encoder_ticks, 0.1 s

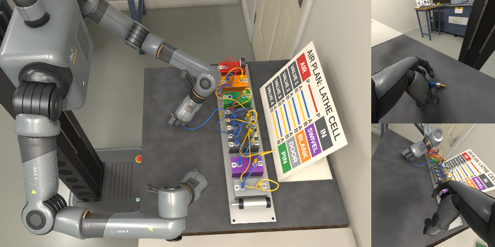R joints -10 49 11 98 -97 75 117, 438 -345 121, 0 1 -100, 57 82 1, 39, tips 17 8 115, 27 84 117, 6 44 75, -13 40 66. L joints 32 13 -36 62 -116 101 107, 386 13 16, -37 29 -88, 45 89 10, 14, tips 17 -25 107, 26 -67 109, 6 -44 75, -13 -40 66. Torso joints 722. Base. Camera 453 -737 1137, -2 54 -84, 100 -3 -5
1930,2603,2175,3162,940,2903,3383,39,17,8,115,27,84,117,6,44,75,-13,40,66,2408,2198,1637,2755,730,3198,3263,14,17,-25,107,26,-67,109,6,-44,75,-13,-40,66,722,0,0,2048

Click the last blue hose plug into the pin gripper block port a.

1930,2604,2175,3162,940,2904,3383,40,17,8,115,27,84,117,6,44,75,-13,40,66,2456,2191,1585,2714,751,3221,3201,14,17,-26,108,26,-68,109,6,-44,75,-13,-40,66,722,0,0,2048
